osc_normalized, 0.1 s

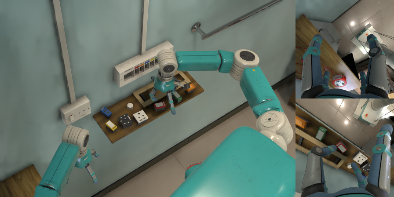R 480 -267 115, -1 0 -100, 37 93 0, 55, tips 0 -35 123, 94 0 110, 0 33 123, -94 0 110. L 479 170 107, 0 0 -100, 0 -100 0, 126, tips 0 73 123, 73 0 123, 0 -73 123, -73 0 123. Base. Camera -76 517 1431, 37 -45 -81, -73 -68 5

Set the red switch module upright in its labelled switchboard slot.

[0.007, -0.001, -0.022, -0.006, -0.009, -0.039, 0.11, 0.000, 0.000, 0.000, 0.000, 0.000, 0.000, 0.000, 0.000, 0.000, 0.000, 0.000, 0.000, -0.004, 0.011, -0.001, 0.000, 0.000, 0.000, -1.00, 0.000, 0.000, 0.000, 0.000, 0.000, 0.000, 0.000, 0.000, 0.000, 0.000, 0.000, 0.000, 0.000, 0.000, 0.000]
